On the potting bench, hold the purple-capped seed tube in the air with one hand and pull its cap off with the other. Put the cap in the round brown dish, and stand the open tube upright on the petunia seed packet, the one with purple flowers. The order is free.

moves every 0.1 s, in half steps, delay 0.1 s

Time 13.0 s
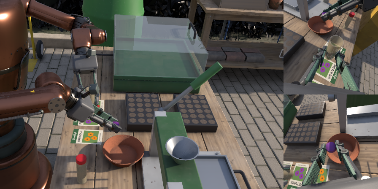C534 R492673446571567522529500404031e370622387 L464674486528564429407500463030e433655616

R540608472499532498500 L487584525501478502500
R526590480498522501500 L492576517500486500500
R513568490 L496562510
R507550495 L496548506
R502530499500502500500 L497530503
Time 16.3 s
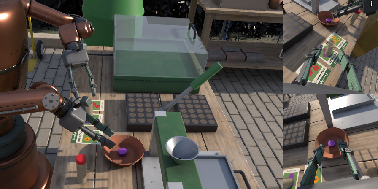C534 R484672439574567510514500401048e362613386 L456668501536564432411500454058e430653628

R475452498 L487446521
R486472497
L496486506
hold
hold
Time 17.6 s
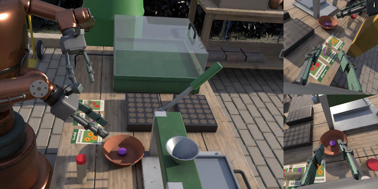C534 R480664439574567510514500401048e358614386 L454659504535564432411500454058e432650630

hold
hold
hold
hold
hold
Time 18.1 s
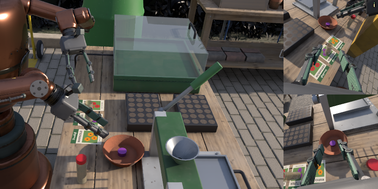C534 R480664439574567510514500401048e358614386 L454659504535564432411500454058e432650630

hold
hold
hold
hold
hold
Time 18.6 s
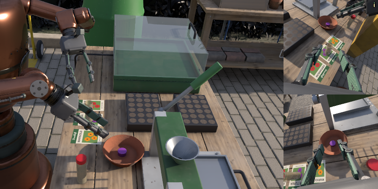C534 R480664439574567510514500401048e358614386 L454659504535564432411500454058e432650630

done
